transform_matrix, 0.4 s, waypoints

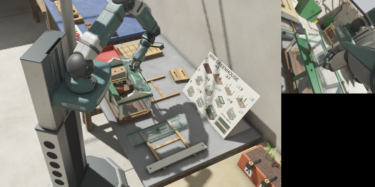R 225 329 223, -19 -19 -96, -29 -93 24, 7, tips 16 34 124, 22 57 126, 4 56 126. Base. Camera 521 -921 1233, -15 72 -68, 97 24 5
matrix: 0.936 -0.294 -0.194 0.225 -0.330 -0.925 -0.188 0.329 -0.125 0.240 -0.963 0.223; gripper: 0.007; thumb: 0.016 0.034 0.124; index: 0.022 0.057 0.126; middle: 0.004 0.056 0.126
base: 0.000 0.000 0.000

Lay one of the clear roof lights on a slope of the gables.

matrix: 0.936 -0.294 -0.194 0.223 -0.329 -0.925 -0.189 0.327 -0.124 0.241 -0.963 0.213; gripper: 0.000; thumb: 0.016 0.046 0.121; index: 0.021 0.049 0.123; middle: 0.005 0.051 0.124
